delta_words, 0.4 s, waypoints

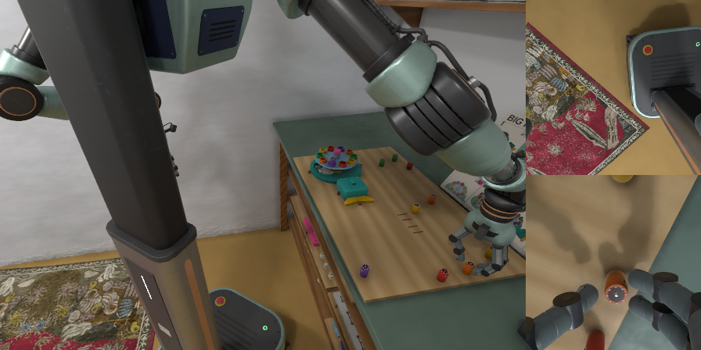R 469 559 457, -1 100 0, 56 0 -83, 23, tips 0 -21 145, 12 20 147, -12 20 146. L -373 497 863, 0 100 0, 75 0 -66, 126, tips 0 75 145, 12 -74 147, -12 -74 147. Base. Camera 608, -2 54 84, 100 4 0

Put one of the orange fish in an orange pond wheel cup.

R down 7 tipaway 0 close 14t500507500i500491500m500493500 L right 0 B500500500
